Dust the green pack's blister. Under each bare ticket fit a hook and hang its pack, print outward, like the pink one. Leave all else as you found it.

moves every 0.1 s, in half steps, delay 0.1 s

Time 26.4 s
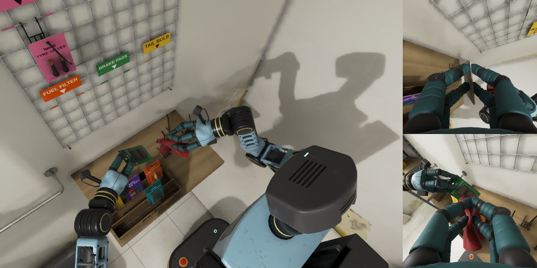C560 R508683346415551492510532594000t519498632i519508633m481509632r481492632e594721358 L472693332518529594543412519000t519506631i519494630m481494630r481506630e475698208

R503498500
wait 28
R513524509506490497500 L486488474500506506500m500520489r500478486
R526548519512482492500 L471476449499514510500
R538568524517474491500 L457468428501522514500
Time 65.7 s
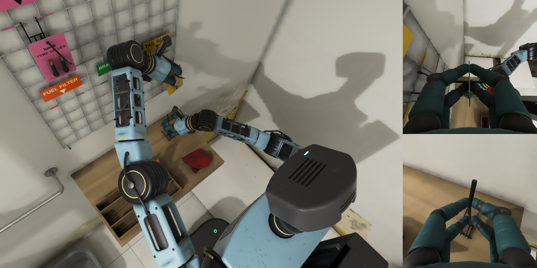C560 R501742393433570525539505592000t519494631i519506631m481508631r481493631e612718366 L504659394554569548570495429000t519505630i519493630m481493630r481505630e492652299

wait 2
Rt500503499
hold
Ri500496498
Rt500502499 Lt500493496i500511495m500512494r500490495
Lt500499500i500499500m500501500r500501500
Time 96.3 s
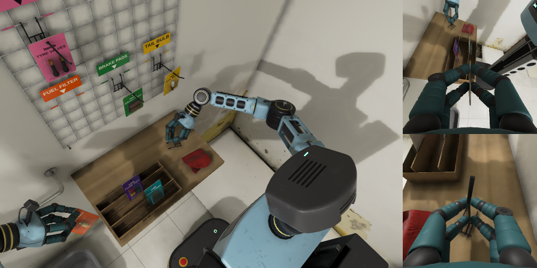C560 R507742379452570447430505571000t519494631i519508631m481508632r481491632e606692384 L443693285566561543569472433000t519506630i519494630m481494630r481506630e464676213

Rt500503498i500496498m500494497r500506497
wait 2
Rt500502499
hold
R503488500
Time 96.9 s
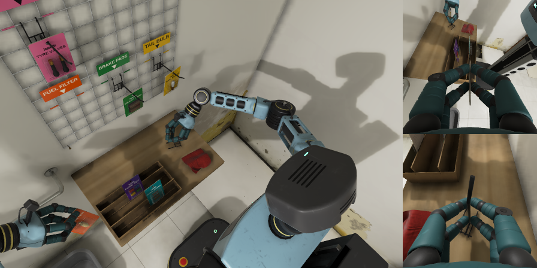C560 R507742379452570447430505571000t519495631i519508631m481508631r481491631e606692384 L443693285566561543569472433000t519506630i519494630m481494630r481506630e464676213

R503468500
R501446496502502504500
R497432486502506507500
R492426471503512514500
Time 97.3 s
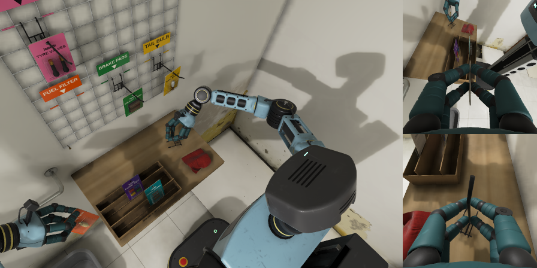C560 R507738379451570448430505571000t519494631i519507631m481508631r481491631e607690385 L443693285566561543569472433000t519506630i519494630m481494630r481506630e464676213

R484424455505520521500
R478422444507526528500
R473422440507528531500e538482505
R472424442504526531500e527478506
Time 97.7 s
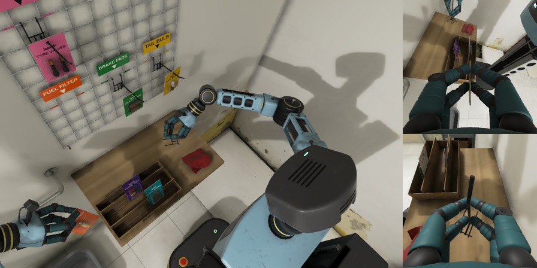C560 R504726373440567455437496578000t519494631i519507631m481508631r481491631e613688386 L443693285566561543569472433000t519506630i519494630m481494630r481506630e464676213

R471426446506526529500e517480505
R469430448506526529500e507484504
R468428449506526529500
R467430451506524529500
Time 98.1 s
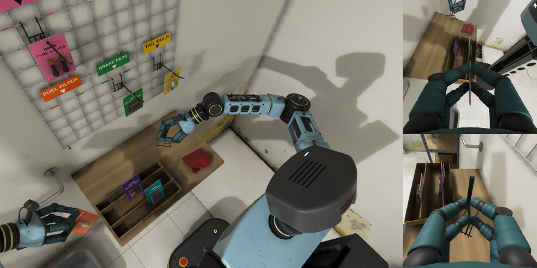C560 R498714365424557469452484586000t519494631i519507631m481508631r481491631e617684387 L443693285566561543569472433000t519506630i519494630m481494630r481506630e464676214

R465428452506524529500t500502499
R464430453506524529500
R461430456506526529500
R460432461506526529500
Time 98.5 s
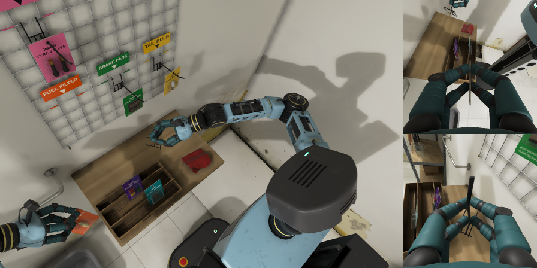C560 R492703357412545482468474591000t519494631i519507631m481508631r481491631e614685387 L443693285566561543569472433000t519506630i519494630m481494630r481506630e464676214

R459430465506526529500
R457430467506526529500
R456430468507528531500
R455432469507528531500
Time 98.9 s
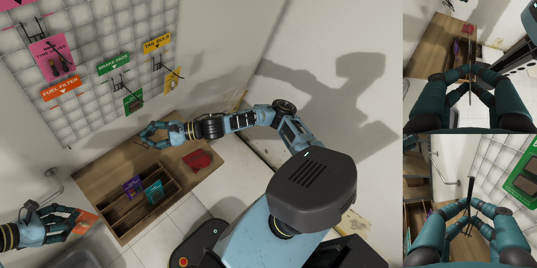C560 R484691351405531496485467593000t519494631i519507631m481508631r481491631e605692384 L443693285566561543569472433000t519506630i519494630m481494630r481506630e464676214

R453430471507528531500i500497498e416536458
R451432471506526529500e413526456
R449432473506526529500e411518452
R446432473506526529500
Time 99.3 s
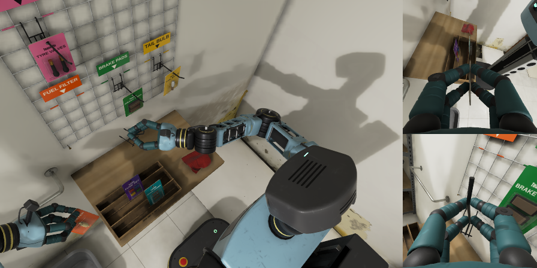C560 R476680346402515512505463593000t519494631i519508630m481508631r481491631e591698378 L443693285566561543569472433000t519506630i519494630m481494630r481506630e464676214

R444432476508526529500
R442432477508526529500
R441432479508526529500e415492436
R440432480507528528500e416482434
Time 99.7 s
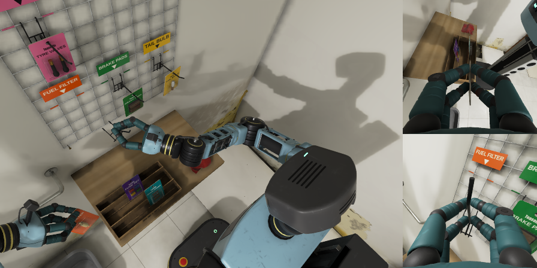C560 R466668343403498526525462589000t519494631i519508630m481508631r481491631e577700369 L443693285566561543569472433000t519506630i519494630m481494630r481506630e464676214

R438434482507526528500e421474433
R439436487508524527500e426470433
R437442494507522525500e435464438
R438454511507518520500e447460451
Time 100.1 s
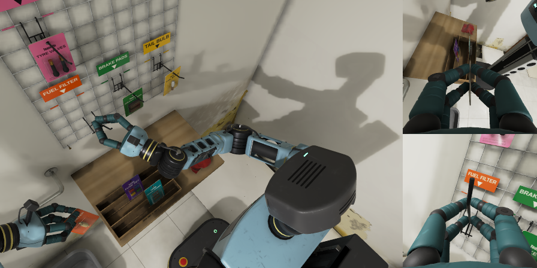C560 R456657340410482540543465583000t519494631i519508630m481508631r481491631e564697358 L443693285566561543569472433000t519506630i519494630m481494630r481506630e464676214

R440472530
R453486536503506506500
R473496530
hold
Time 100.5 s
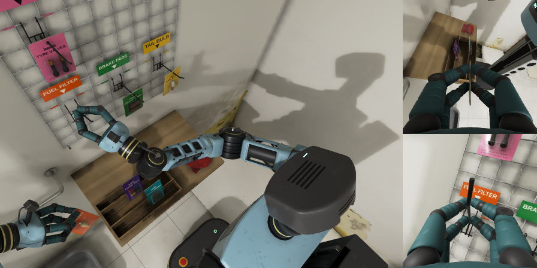C560 R446650343415473546553467578000t519494631i519508630m481508631r481491631e557691351 L443693285566561543569472433000t519506630i519494630m481494630r481506630e464676214

R500500506
hold
hold
R496498507496500499500
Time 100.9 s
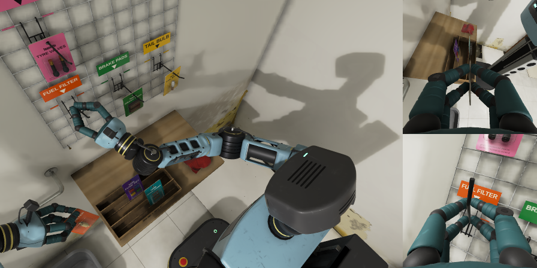C560 R444651345416473546553467578000t519494631i519508630m481508631r481491631e556691351 L443693285566561543569472433000t519506630i519494630m481494630r481506630e464676213

R491498513494502497500
R489498515494502497500
R493500510
R499506504
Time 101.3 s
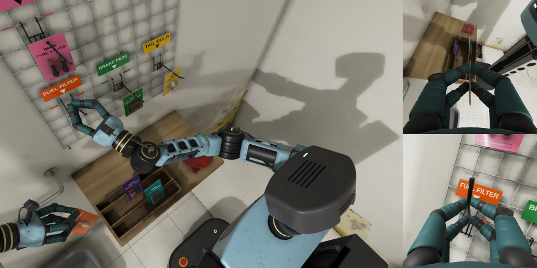C560 R442651347416475548554468578000t519494631i519508630m481508631r481491631e555690350 L443693285566561543569472433000t519506630i519494630m481494630r481506630e464676213

R503512500
R507518498506500505500
R507522495512500511500
R507524495518500516500
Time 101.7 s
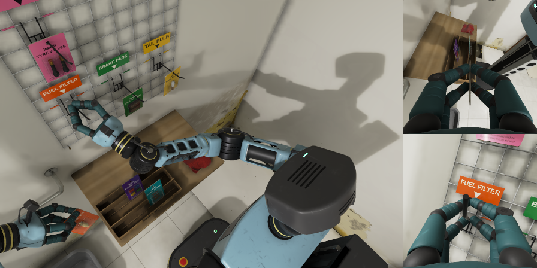C560 R442653347416474548554468578000t519494631i519508630m481508631r481491631e555690350 L443693285566561543569472433000t519506630i519494630m481494630r481506630e464676213

R506524497521500519500e507510504
R506520497522500520500
R504516498521500519500
R504510498515500513500
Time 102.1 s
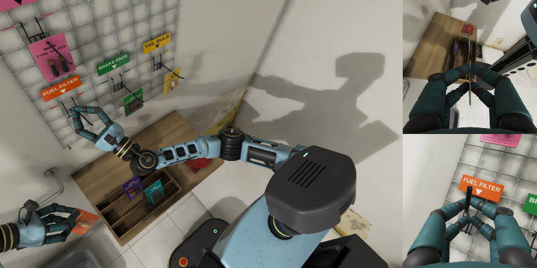C560 R443656347420460544558465574000t519494631i519508630m481508631r481491631e557693351 L443693285566561543569472433000t519506630i519494630m481494630r481506630e464676213

R503504500509500508500
hold
hold
hold
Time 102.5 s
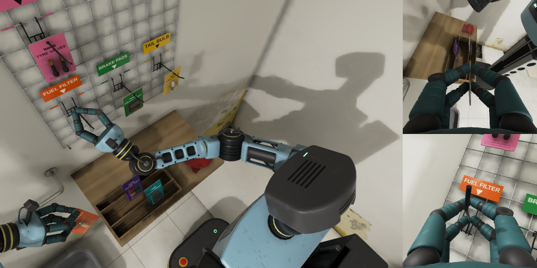C560 R443657346422454542559464572000t519494631i519508630m481508631r481491631e557693351 L443693285566561543569472433000t519506630i519494630m481494630r481506630e464676213

hold
Rt500499500i500499500m500498499r500502499
Rt500493500i500505500m500504499r500497499
Rt500490501i500508501m500508500r500493500
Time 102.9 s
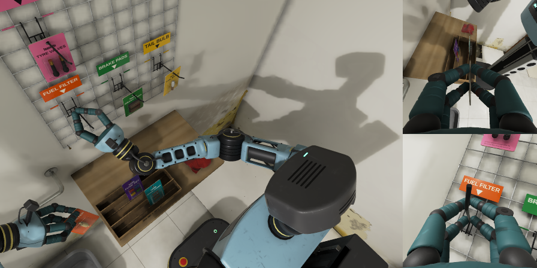C560 R443657346422454542559464572000t519493631i519508630m481508631r481491631e557693351 L443693285566561543569472433000t519506630i519494630m481494630r481506630e464676213

Ri500508501m500509500r500492500
Rt500495500m500506500r500494500
Rr500497500
hold
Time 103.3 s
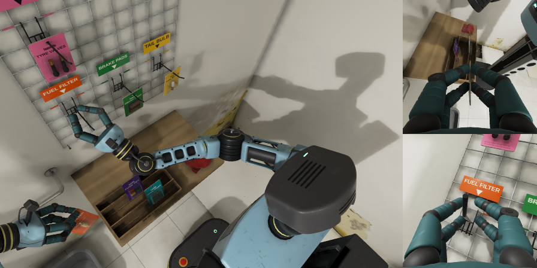C560 R443657346422454542559464572016t519484631i519516631m481516631r481483631e557693351 L443693285566561543569472433000t519506630i519494630m481494630r481506630e464676213

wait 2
R507500498t500494500i500507500m500506500r500494500
R514510491t500490500i500510500m500509500r500491500
R523524481
R531538472m500505500
R540546466t500497500i500504500m500504500r500496500 L506494503
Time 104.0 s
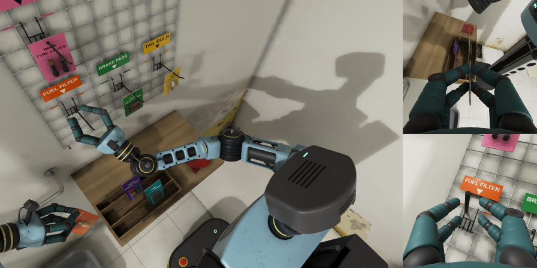C560 R444659345422454542559464572032t519475631i519524631m481524631r481476631e558694351 L443693285566561543569472433000t519506630i519494630m481494630r481506630e464676213

R552552461499500499500t500498500m500503500r500497500 L514476518501498496500
R568552464497500497500e537546512 L523454537501498490500
R581540482493498493500e549544529 L531438552501496487500
R589522506490498491500e559538543 L532430559499496486500
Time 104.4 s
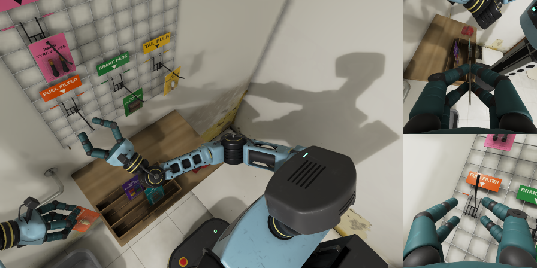C560 R451667339421455542559464573039t519472631i519527631m481527631r481473631e562701351 L444690288567560544569471434000t519506630i519494630m481494630r481506630e463676215

R592510524488498489500e564532548 L534428561502496486500
R592506533487500488500e566526547 L534428561502496486500
R589506536487500488500e568522544 L534428561502496486500
R588508537485500489500e570518542 L534426561501496484500
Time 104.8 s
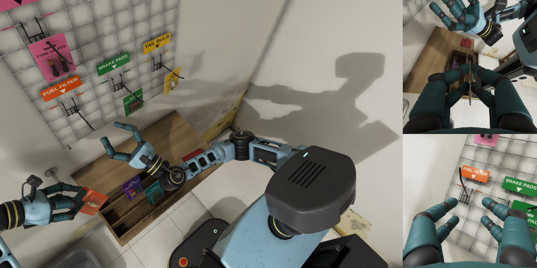C560 R465671341418463543556465576039t519472631i519528631m481528631r481472631e573707359 L449679298571554545568466435000t519506630i519494630m481494630r481506630e461677222

R587512541485500489500e574514541 L535426562501498484500
R584516544485500489500e575512539 L535426562502498483500
R580518549487500488500e578508539 L535428562502498483500
R579522550485500487500e581504536 L534428561501496484500
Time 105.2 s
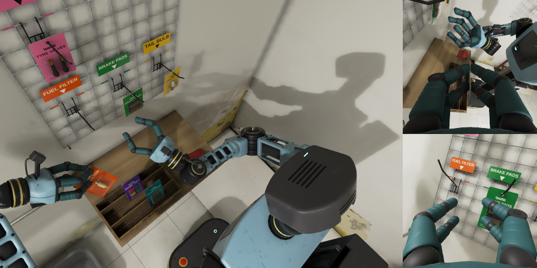C560 R479673348415472546553468579039t519472631i519528631m481528631r481472631e585710366 L454667308575548546565460436000t519506630i519494630m481494630r481506630e458675232

R575524552485500487500e582500535 L534428561501496484500
R573528553485500487500e586496533 L532430559501496484500
R570532556487500488500e589490530 L531436561502498486500
R568536559487500488500e592486527 L523446561501498487500t500486493i500521487m500521487r500480489
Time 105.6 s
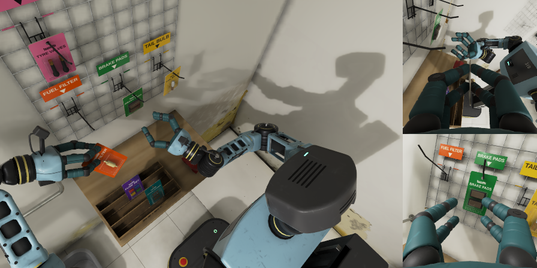C560 R491677356413483547550470581039t519472631i519528631m481528631r481472631e598710372 L459655318578541548562454437000t519506630i519494630m481494630r481506630e457673241

R564538561487502488500e592480524 L503474562501498490500
R562542562487502488500e593474520 L486504557
R559544562487502488500e593468517 L482516540
R557548565487500488500e594464513
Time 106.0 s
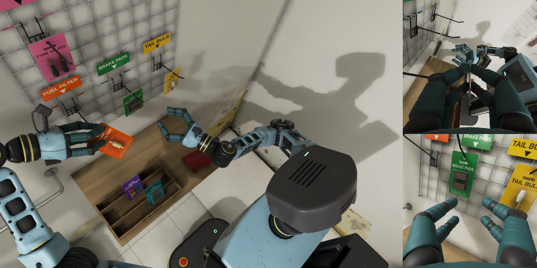C560 R502684366413493548548473584039t519472631i519528631m481528631r481472631e614707376 L460649328580536548560450437000t519506630i519494630m481494630r481506630e458670251

R555550567487502488500e588462510
R553554567487502488500e584458506
R550556570487502488500
R546558572487502488500
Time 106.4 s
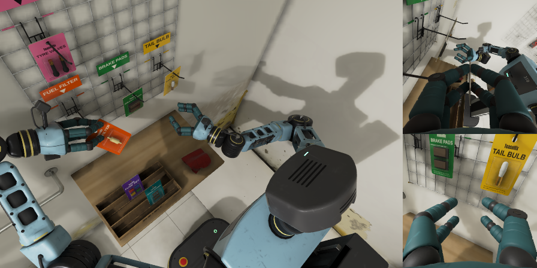C560 R510692377412502548547476585039t519472631i519528631m481528631r481472631e629701378 L459651331580535548560450437000t519506630i519494630m481494630r481506630e458669254

R543558572487502488500e562470492
R538556568488502489500e553484486
R529540548491502492500e533494487
hold
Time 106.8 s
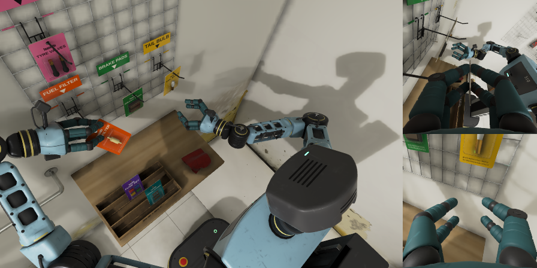C560 R517702389413512548546480587039t519472631i519528631m481528631r481472631e640696377 L459651331580535549560450437000t519506630i519494630m481494630r481506630e458669254

hold
hold
R501500499500500500500
hold
